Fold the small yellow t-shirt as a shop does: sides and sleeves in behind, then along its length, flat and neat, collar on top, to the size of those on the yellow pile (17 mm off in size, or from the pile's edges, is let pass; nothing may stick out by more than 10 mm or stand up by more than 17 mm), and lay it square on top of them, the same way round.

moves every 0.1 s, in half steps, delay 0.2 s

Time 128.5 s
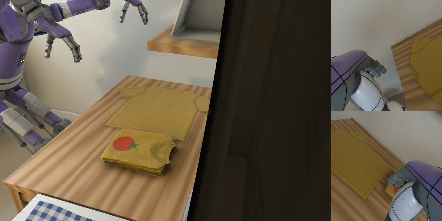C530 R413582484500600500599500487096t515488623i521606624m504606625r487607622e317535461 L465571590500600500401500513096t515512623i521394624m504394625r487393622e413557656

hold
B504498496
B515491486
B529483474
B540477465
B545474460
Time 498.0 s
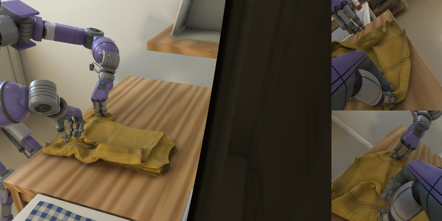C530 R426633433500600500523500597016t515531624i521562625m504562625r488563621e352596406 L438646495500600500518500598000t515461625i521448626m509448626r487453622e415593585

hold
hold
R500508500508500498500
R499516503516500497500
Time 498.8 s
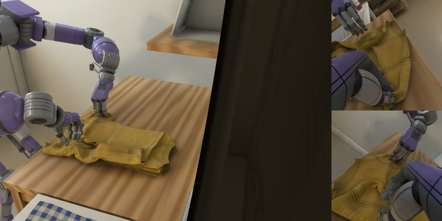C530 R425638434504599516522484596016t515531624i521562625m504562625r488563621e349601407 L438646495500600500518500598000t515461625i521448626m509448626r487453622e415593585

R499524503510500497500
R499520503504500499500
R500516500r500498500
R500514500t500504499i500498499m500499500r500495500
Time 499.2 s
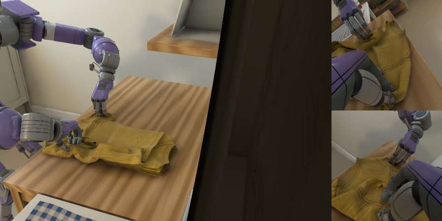C530 R425644435506597525522475594016t515531624i521562625m504562625r488563621e348605408 L438646495500600500518500598000t515461625i521448626m509448626r487453622e415593585

R500510500t501508498i499496499m500498499
R500508500
Rr500498500
Rt500501500i500499500
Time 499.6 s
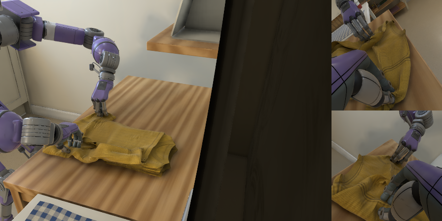C530 R425646435506597525522475594008t516537623i521559624m504561624r488558621e348606408 L438646495500600500518500598000t515461625i521448626m509448626r487453622e415593585

Rt500499500
Rt500498501i500501501m500500501r500499500
Rt500497501
R501500504494500502500t499488503i501510503m500509503r499509503
R502500508488500502500t499470503i501527503m500524503r499524504
R503500510488500502500t500460501i501542500m500538501r500538501
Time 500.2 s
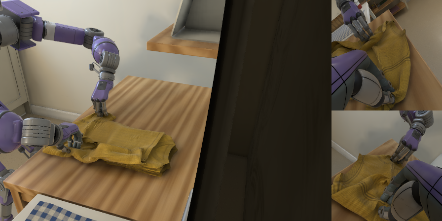C530 R425646435505597523522476595013t515534624i521561626m504562625r487558622e348606408 L438646495500600500518500598000t515461625i521448626m509448626r487453622e415593585

R502502506492500502500t500458497i500535497r501540497
R501508504494500502500t501463494i500521496m500521498
R499510504494500502500t501470491m500511498
R499508504494500502500t501479492i500504499
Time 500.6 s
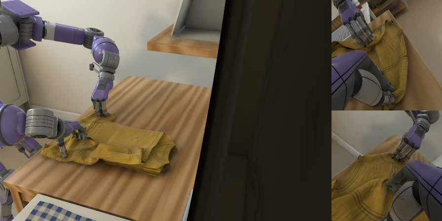C530 R425645437504599516522483596090t515496625i521601626m504599627r488602622e349605408 L438646495500600500518500598000t515461625i521448626m509448626r487453622e415593585

R501504504t501487494r500501500
R502500508498500501500t500495498
R502500508498500501500t500508504
R502500508498500501500t499513506
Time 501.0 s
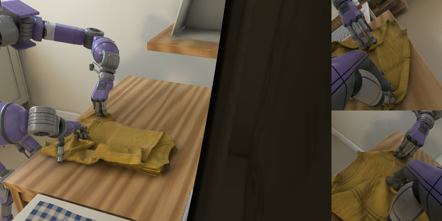C530 R425646438503599513522487597096t516475617i521605625m504605625r488606621e349605408 L438646495500600500518500598000t515461625i521448626m509448626r487453622e415593585

R502500506496500501500
R500500506t500507503
R500500506498500501500t500503501e501492497
R500502506498500501500
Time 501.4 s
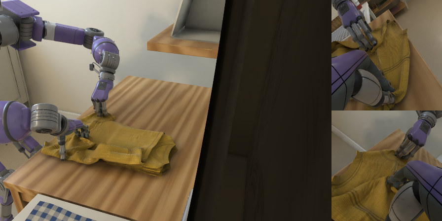C530 R426646439503599511522489597096t515487623i521605625m504605625r488606621e350605409 L438646495500600500518500598000t515461625i521448626m509448626r487453622e415593585

R502500506498500501500
R502500508
R502500508498500501500
R502500506
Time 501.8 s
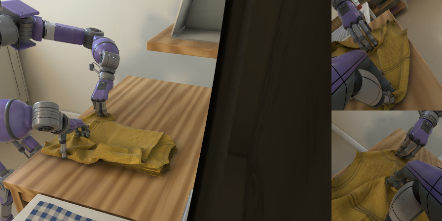C530 R426646441502600509522490597096t515488623i521605625m504605625r488606621e350604409 L438646495500600500518500598000t515461625i521448626m509448626r487453622e415593585

R502500506
R502500506498500501500
R500500506
R502500506
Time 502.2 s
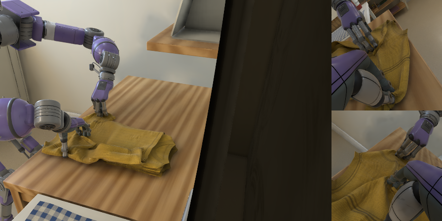C530 R426647442502600508522492597096t515488623i521605625m504605625r488606621e351604409 L438646495500600500518500598000t515461625i521448626m509448626r487453622e415593585

R502502506
R502500506498500501500
R502500508
R502500508
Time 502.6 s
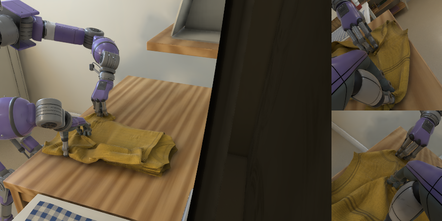C530 R426647443501600507523493597096t515488623i521605625m504605625r488606621e351604409 L438646495500600500518500598000t515461625i521448626m509448626r487453622e415593585

R500500506
R500500506
R502500506498500501500
R502500506
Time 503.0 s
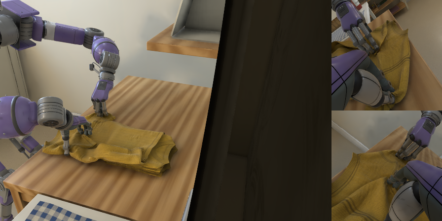C530 R427647444501600507522493597096t515488623i521605625m504605625r488606621e352604410 L438646495500600500518500598000t515461625i521448626m509448626r487453622e415593585

R502500506
hold
hold
hold
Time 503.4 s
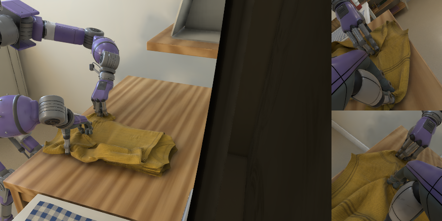C530 R427647446501600506522494597096t515488623i521605625m504605625r488606621e352604410 L438646495500600500518500598000t515461625i521448626m509448626r487453622e415593585

R500494500t500509501i500493501m500495500r500495500
R500486500t500514501i500487501m500490500r500489500
R500476500t500515501i500487500m500488500r500488500
R500470500498500501500t500512500i500489500m500488500r500488500
R500468500t500512500i500489500m500488500r500488500
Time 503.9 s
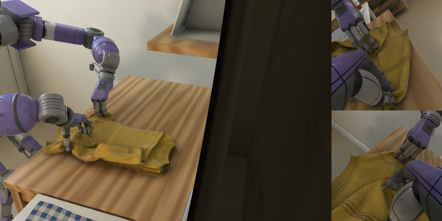C530 R427644446501600506522494597079t515501624i521593626m504596625r488596621e352603410 L438646495500600500518500598000t515461625i521448626m509448626r487453622e415593585

R500468500t500512500i500488500m500488500r500488500
R497470499500502500500t500512500i500489500m500488500r500488500
R497474497498506501500t500510500i500489500m500488500r500488500
R494474494498510501500t500507500i500495500m500493500r500495500
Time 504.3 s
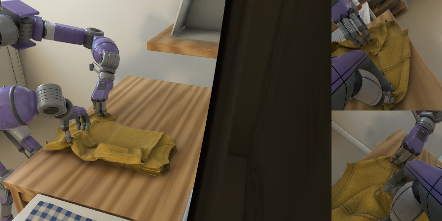C530 R427637445501600505523495597051t515514625i521579625m504582625r488582622e353600409 L438646495500600500518500598000t515461625i521448626m509448626r487453622e415593585

R491472490498514501500t500502500i500496500m500495500r500495500
R487472487498520501500t500499500m500499500r500496500
R485470486498524501500t501511498i500491499m500496499r500492500
R482470483498526501500t500501500i500499500m500498500r500498500e466484473
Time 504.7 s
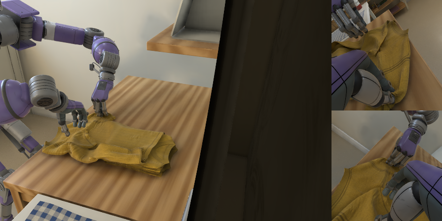C530 R425631443501600503533497594039t515520625i521573626m504574625r488574622e349598405 L438646495500600500518500598000t515461625i521448626m509448626r487453622e415593585

R481470479498530501500t500508499i500496499m500497500e464480472
R480470477499534503500t499496500i500504500m500500501
R478470478499536503500t499497500
R476470476498536501500m500501500r500501500
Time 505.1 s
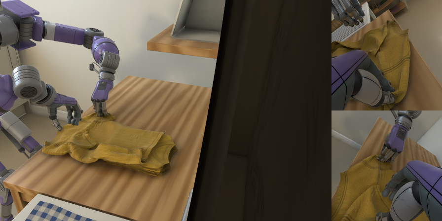C530 R421624439501600501554499584029t515526624i521569625m504571625r488572622e341595399 L438646495500600500518500598000t515461625i521448626m509448626r487453622e415593585

R475472474498536501500
R475472474499538503500
R475472474499540503500
R477474474499538503500
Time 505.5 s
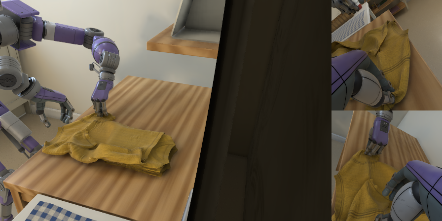C530 R415618434500600500575500566035t515522624i521572625m504572625r488573622e332591395 L438646495500600500518500598000t515461625i521448626m509448626r487453622e415593585

R476474472499538503500
R475476474499538503500
R476478476499536503500
R479480480499534503500
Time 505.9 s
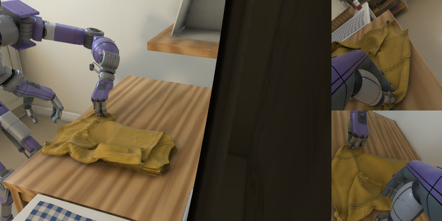C530 R410612428498600499591502541035t515522624i521572625m504572625r488573622e324587392 L438646495500600500518500598000t515461625i521448626m509448626r487453622e415593585

R481480479501532502500
R483482480501528502500
R484486484499524503500e486482496
R487490485499520503500
